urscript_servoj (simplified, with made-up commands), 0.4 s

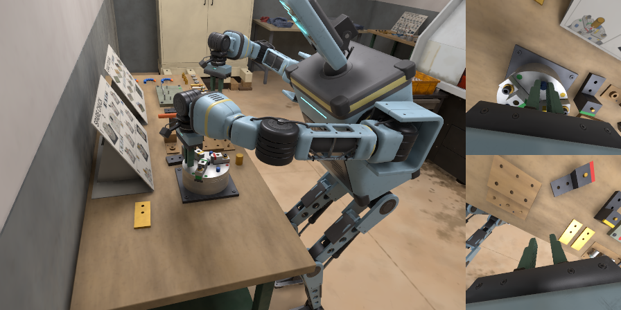R joints 134 85 -88 119 99 -104 -7, 385 -432 182, 0 -1 -100, 68 -73 1, 26. L joints 121 1 -91 63 -88 91 -106, 574 -26 98, 0 1 -100, 22 -98 -1, 13. Torso joints 382. Base. Camera 714 813 661, -28 -80 -53, -96 28 8
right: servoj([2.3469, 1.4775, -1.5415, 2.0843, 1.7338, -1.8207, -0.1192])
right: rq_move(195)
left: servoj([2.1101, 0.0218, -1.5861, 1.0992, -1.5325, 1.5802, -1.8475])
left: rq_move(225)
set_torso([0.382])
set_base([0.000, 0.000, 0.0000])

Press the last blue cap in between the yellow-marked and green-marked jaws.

left: servoj([2.1119, 0.0217, -1.5848, 1.0982, -1.5314, 1.5822, -1.8483])
left: rq_move(195)
